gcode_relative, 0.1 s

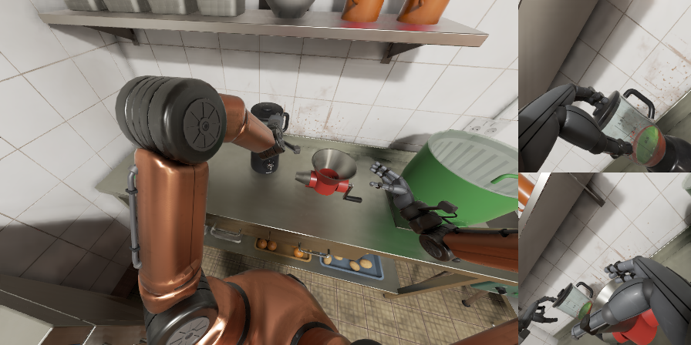R 492 -180 1254, 21 97 15, 98 -20 -9, 81, tips 13 -10 103, 18 89 104, 3 90 105, -11 90 102. L 611 159 1248, 58 14 -80, -79 -13 -60, 65, tips 13 -1 105, 20 -78 105, 5 -79 105, -8 -34 55. Camera 53 27 1651, 61 23 -75, 35 -94 0

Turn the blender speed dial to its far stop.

T2 G91 G1 X-0.1 Y-0.2 Z-14.8 A3.4 B0.2 C-2.0 S65.3
